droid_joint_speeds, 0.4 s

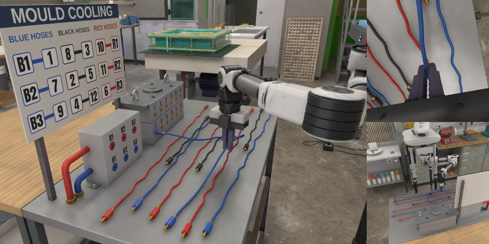R joints -76 95 89 128 -94 -89 -132, 608 80 63, 0 2 -100, -98 18 1, 5. Torso joints 586. Base. Camera 424 891 489, 35 -85 -38, -93 -38 -2

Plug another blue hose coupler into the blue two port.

[0.02, -0.09, 0.20, 0.08, 0.20, 0.10, -0.01, 1.00, -0.001, 0.000, 0.000, 0.000]
